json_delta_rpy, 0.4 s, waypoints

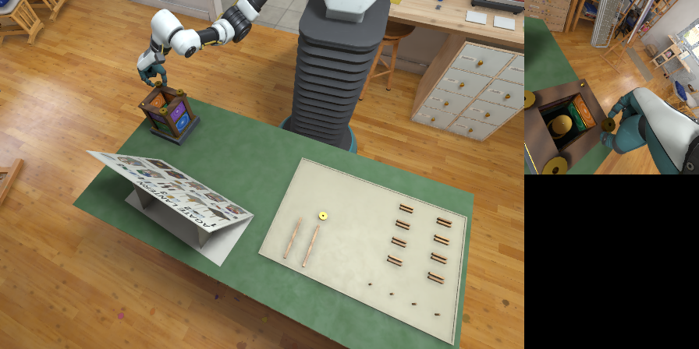R 495 -573 171, -3 0 -100, 37 -93 -1, 15, tips 16 26 125, 17 69 125, 7 44 69, -10 42 61, -22 41 55. Base. Camera 1055 46 823, -43 -19 -88, -33 94 -4

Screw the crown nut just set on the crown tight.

{"arm": {"position": {"x": 0.0, "y": 0.0, "z": 0.1}, "grip": 0.00, "thumb": {"thumb_x": -12.8, "thumb_y": 11.9, "thumb_z": -0.6}, "index": {"index_x": 12.4, "index_y": -11.2, "index_z": -1.1}, "middle": {"middle_x": 0.0, "middle_y": 0.0, "middle_z": -0.8}, "ring": {"ring_x": -0.1, "ring_y": -0.1, "ring_z": -0.7}, "little": {"little_x": 0.5, "little_y": 0.0, "little_z": -0.4}}, "base": {"forward": -0.1, "left": 0.0, "turn_left": 0.0}}
